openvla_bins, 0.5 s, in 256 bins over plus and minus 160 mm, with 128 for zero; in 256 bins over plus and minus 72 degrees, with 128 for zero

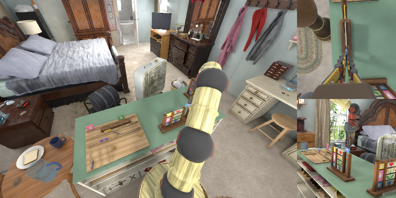R 354 22 961, -14 76 64, -40 -63 67, 3. Base. Camera 954, 0 -72 -69

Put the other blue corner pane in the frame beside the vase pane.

128 133 133 130 131 125 0 128 128 128
